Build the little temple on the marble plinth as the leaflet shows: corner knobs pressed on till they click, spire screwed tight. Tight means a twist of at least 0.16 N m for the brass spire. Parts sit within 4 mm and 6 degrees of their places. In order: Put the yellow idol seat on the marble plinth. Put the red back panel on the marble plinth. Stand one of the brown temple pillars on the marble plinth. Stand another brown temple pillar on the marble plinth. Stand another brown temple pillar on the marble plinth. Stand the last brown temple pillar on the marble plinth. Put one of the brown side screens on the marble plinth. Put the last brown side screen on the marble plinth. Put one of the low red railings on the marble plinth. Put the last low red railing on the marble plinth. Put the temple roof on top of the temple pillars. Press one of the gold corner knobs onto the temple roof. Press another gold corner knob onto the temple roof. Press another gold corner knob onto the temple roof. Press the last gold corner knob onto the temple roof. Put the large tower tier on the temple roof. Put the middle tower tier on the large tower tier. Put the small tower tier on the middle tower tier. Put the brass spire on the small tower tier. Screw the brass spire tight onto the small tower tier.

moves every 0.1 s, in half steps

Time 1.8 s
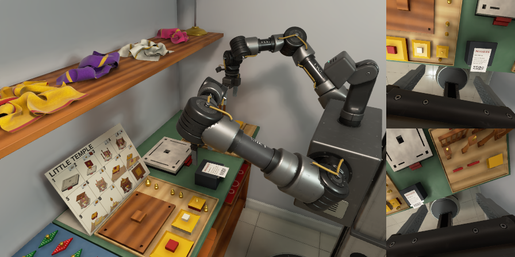C531 R548639554500600500554500584110e611564546 L511660462500600500554500584110e505584402

hold
R512500485500494500500
R529500462500484500500
R546500438500476500500
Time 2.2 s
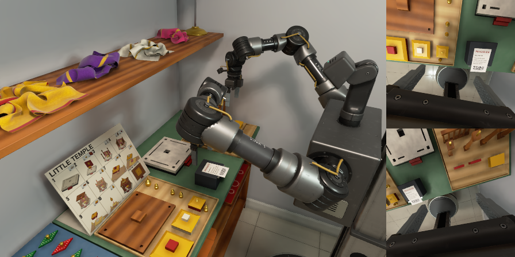C531 R552639549500600500547500588110e614563547 L511660462500600500554500584110e505584402

R559498422500470500500
R564498415500466500500e549480512
R564500413498464499500e545480506
R557502421498468499500
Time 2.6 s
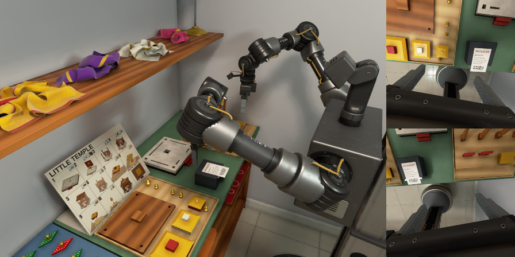C531 R565639532500600501525500597110e624559550 L511660462500600500554500584110e505584402

R548500434498474499500
R530500458498484499500
R513500481
R504500495499498497500
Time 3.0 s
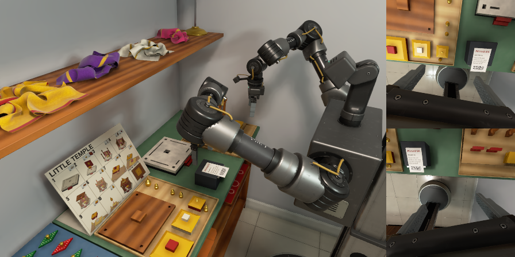C531 R570639524500600500516500599110e627558550 L511660462500600500554500584110e505584402

hold
hold
L501498498
R500490500e501488498 L500490500e500490500
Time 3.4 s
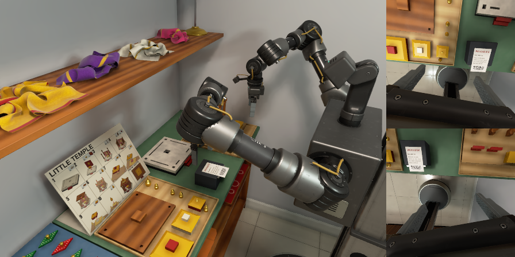C531 R570639524501600500515500599110e627558550 L511659462500600500554500584110e505584402

R500476500e503474499 L500474500e500476500
R500460500e503460499 L502458501e500460500
R500448500e503454499 L503448499e503452499
R500446500e503452499 L501448498e503452499
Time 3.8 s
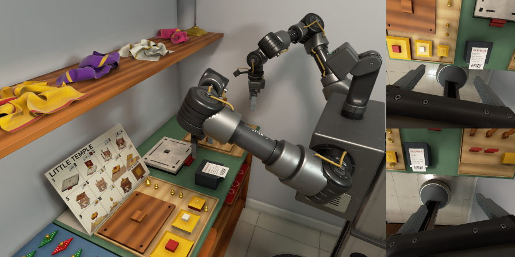C531 R570631525500600500515500599110e628551550 L511652462500600500554500584110e505577402

R501452498e503454499 L500452500e500454500
R500456500e502456501 L500456500e500456500
R500456500e502456501 L500458500e500456500
R500456500e502456501 L500458500e500458500
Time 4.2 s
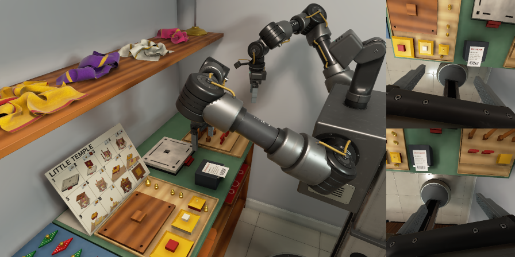C531 R570621525500600500515500599110e628542549 L511641462500600500554500584110e505567401

R500458500e500458500 L502458501e500458500
R500466500e499462504 L502464501e497462501
R500480500e496472505 L500480500e496474500
hold
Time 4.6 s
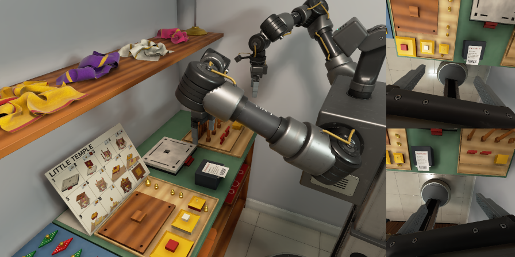C531 R570615524500600500516500599110e627534550 L511635462500600500554500584110e505560402

L498500499
R500500500
hold
hold
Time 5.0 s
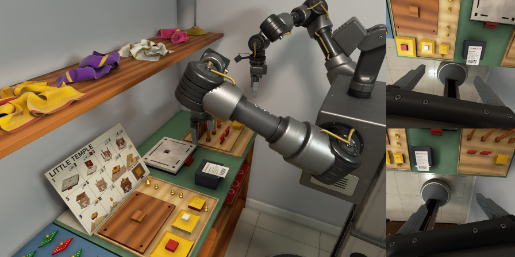C531 R570615525501600500515500599110e627534550 L511635462500600500554500584110e505560402

B501500501
B505500510
B513500526
B521501542
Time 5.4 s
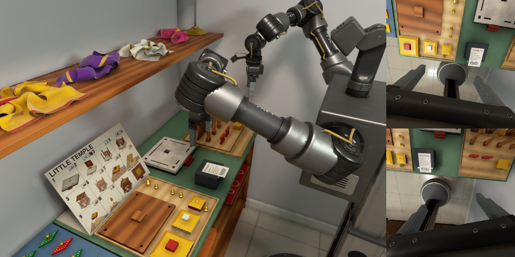C531 R563615523500600500510500599110e620534551 L507635457499600500550500587110e503560398

R488502498 L491504497 B528501555
B532502563
B534502566
B533502563
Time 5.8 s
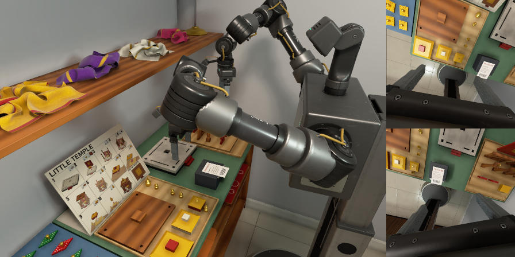C531 R531615513501600500491500600110e586534552 L489636437500600500532500595110e499560380

B530502558
B524501548
B516501532
B509500517
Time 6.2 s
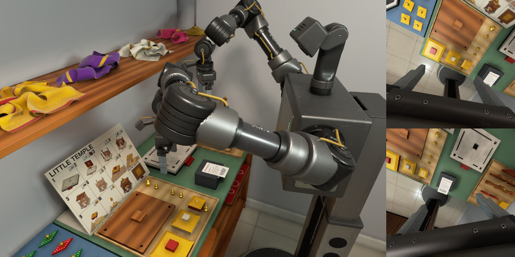C531 R512615503501600500478500598110e558534548 L480636422500600500520500598110e497560365

L507496505
R509498505499500502500
hold
hold
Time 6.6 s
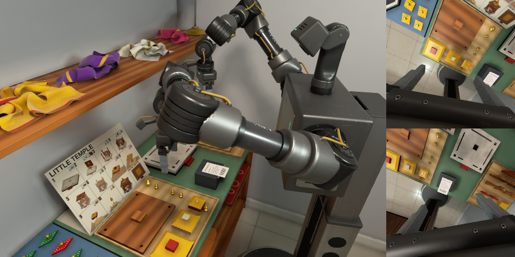C531 R513615503500600500478500598110e557534548 L481635423500600500520500598110e497560365

R497500497
hold
hold
hold
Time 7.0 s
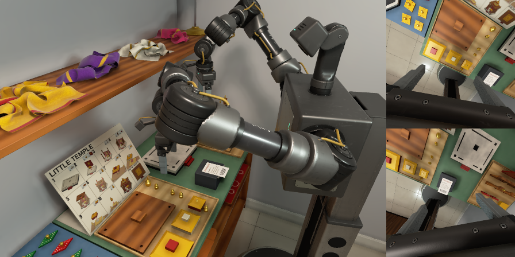C531 R513615503500600500478500598110e557534548 L481635423500600500519500598110e497560365

hold
hold
R511522517
R525546537
